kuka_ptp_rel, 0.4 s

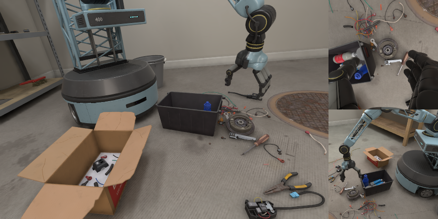R joints -13 71 9 71 6 45 6, 775 297 241, -17 17 -97, 98 13 -15, 129, tips 0 -77 176, 30 75 178, 0 75 178, -30 75 178. Torso joints 81. Camera 1108 -442 532, -70 55 -45, 65 75 -9

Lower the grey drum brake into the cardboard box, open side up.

PTP_REL {A1 -0.02, A2 0.02, A3 -0.02, A4 -0.05, A5 0.03, A6 0.02, A7 -0.02}
GRIP(129.1)
SET_torso({t1 -32.7})
